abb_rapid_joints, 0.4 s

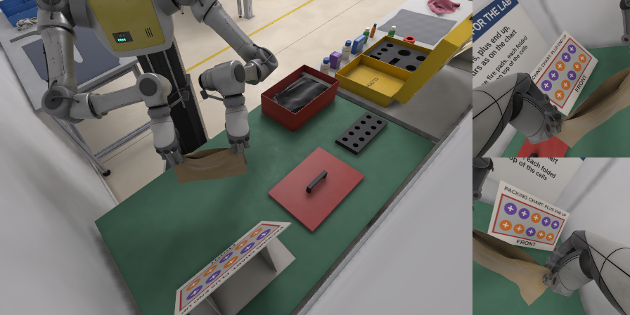R joints 65 10 -68 94 27 -95 86, 627 135 1112, 0 0 -100, 100 1 0, 1, tips 17 43 133, 25 60 135, 7 59 134, -11 46 60. L joints 24 43 -18 117 30 -88 38, 633 329 1110, 0 0 -100, -100 -2 0, 0, tips 16 -32 134, 24 -48 134, 6 -49 134, -11 -47 61. Torso joints 918. Base. Camera 1139 336 1727, -61 -2 -79, 12 99 -11
T_ROB_R: MoveAbsJ [64.7,10.5,-68.4,94.2,26.7,-95.5,85.5], vmax, fine, tool0;
T_ROB_R: g_MoveTo 0.5;
T_ROB_R: Set_thumb [17.4,42.6,132.7];
T_ROB_R: Set_index [24.7,59.6,134.8];
T_ROB_R: Set_middle [6.8,59.1,134.2];
T_ROB_R: Set_ring [-10.8,46.4,59.9];
T_ROB_L: MoveAbsJ [24.1,42.5,-18.5,117.2,30.0,-88.5,38.4], vmax, fine, tool0;
T_ROB_L: g_MoveTo 0.0;
T_ROB_L: Set_thumb [15.6,-32.5,133.7];
T_ROB_L: Set_index [24.2,-48.2,133.7];
T_ROB_L: Set_middle [6.5,-48.5,133.9];
T_ROB_L: Set_ring [-10.7,-46.6,60.5];
Set_torso [918.1];
Set_base [0.0,0.0,0.0];

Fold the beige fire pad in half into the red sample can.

T_ROB_R: MoveAbsJ [64.9,10.0,-68.3,94.1,26.8,-96.0,85.8], vmax, fine, tool0;
T_ROB_R: g_MoveTo 0.0;
T_ROB_R: Set_thumb [17.4,51.7,129.5];
T_ROB_R: Set_index [23.8,54.0,132.8];
T_ROB_R: Set_middle [6.2,55.3,132.1];
T_ROB_R: Set_ring [-10.8,46.5,59.8];
T_ROB_L: MoveAbsJ [24.1,42.8,-18.1,117.1,30.7,-88.3,37.9], vmax, fine, tool0;
T_ROB_L: Set_thumb [16.6,-45.2,129.8];
T_ROB_L: Set_index [22.8,-44.6,132.5];
T_ROB_L: Set_middle [6.0,-43.9,131.2];
T_ROB_L: Set_ring [-10.7,-46.7,60.5];
